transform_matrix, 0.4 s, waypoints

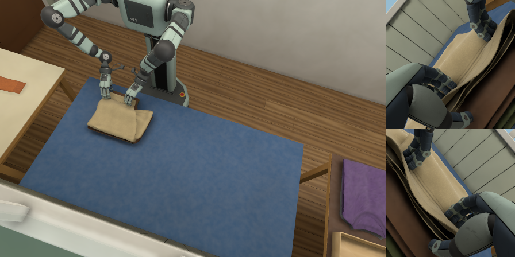R 444 -93 50, 29 13 -95, 92 23 31, 39, tips 13 14 104, 18 66 105, 4 65 105, -11 66 102. L 442 31 50, 29 -13 -95, -92 24 -31, 40, tips 14 -13 104, 18 -65 105, 4 -65 105, -11 -66 103. Base. Camera 1014 499 1175, -42 -6 -91, -30 95 7
right matrix: -0.261 0.921 0.290 0.444 0.964 0.233 0.130 -0.093 0.052 0.313 -0.948 0.050; gripper: 0.039; thumb: 0.013 0.014 0.104; index: 0.018 0.066 0.105; middle: 0.004 0.065 0.105; ring: -0.011 0.066 0.102
left matrix: -0.272 -0.918 0.289 0.442 -0.961 0.243 -0.131 0.031 0.050 -0.313 -0.948 0.050; gripper: 0.040; thumb: 0.014 -0.013 0.104; index: 0.018 -0.065 0.105; middle: 0.004 -0.065 0.105; ring: -0.011 -0.066 0.103
base: 0.000 0.000 0.000

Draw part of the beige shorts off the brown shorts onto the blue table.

right matrix: -0.261 0.920 0.293 0.453 0.964 0.232 0.129 -0.093 0.050 0.316 -0.947 0.048; gripper: 0.026; thumb: 0.012 0.020 0.104; index: 0.018 0.057 0.105; middle: 0.004 0.057 0.105; ring: -0.011 0.058 0.102
left matrix: -0.272 -0.917 0.292 0.450 -0.962 0.247 -0.121 0.030 0.039 -0.314 -0.949 0.048; gripper: 0.028; thumb: 0.012 -0.018 0.104; index: 0.018 -0.058 0.105; middle: 0.004 -0.057 0.105; ring: -0.011 -0.057 0.102
